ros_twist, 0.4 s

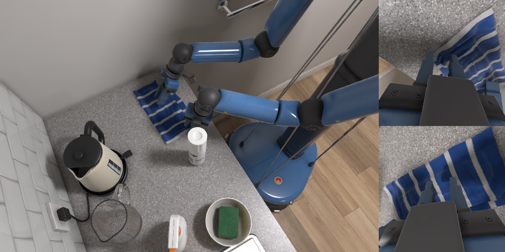R 579 -318 52, 55 7 -83, -17 -97 -20, 30. L 517 -158 38, 20 -18 -96, 72 -64 26, 30. Camera 727 248 971, -19 -39 -90, -88 48 -2

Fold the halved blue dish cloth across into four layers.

right_twist: {linear: {x: 0.037, y: 0.097, z: 0.011}, angular: {x: -0.03, y: -0.13, z: 0.69}}
right_gripper: {position: 0.030}
left_twist: {linear: {x: 0.001, y: 0.008, z: 0.006}, angular: {x: 0.15, y: -0.18, z: -0.41}}
left_gripper: {position: 0.030}
